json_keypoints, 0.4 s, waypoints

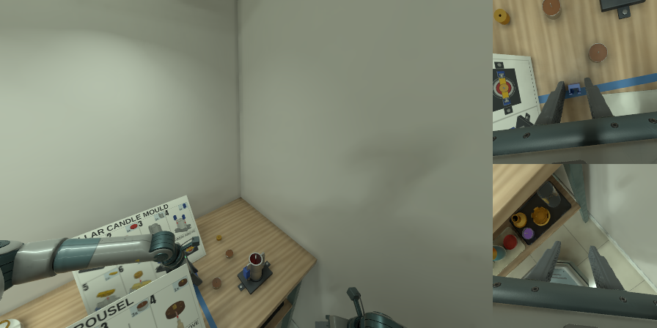R 407 -259 782, 34 16 -93, -11 -97 -21, 56. L 518 231 839, 19 -22 -96, -78 -63 -1, 38. Base. Camera 146 5 1546, 89 5 -45, 6 -100 0
{"right": {"points": [367.0, -277.7, 893.7, 411.2, -221.7, 790.1, 403.1, -295.5, 774.5]}, "left": {"points": [495.5, 257.5, 953.5, 495.3, 212.6, 838.4, 540.8, 249.3, 838.9]}, "base": [0.0, 0.0, 0.000]}

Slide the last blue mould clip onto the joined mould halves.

{"right": {"points": [366.8, -277.6, 893.8, 411.2, -221.5, 790.2, 403.1, -295.4, 774.6]}, "left": {"points": [496.4, 258.5, 953.6, 510.7, 225.4, 838.7, 526.6, 238.2, 838.8]}, "base": [0.0, -0.1, 0.000]}
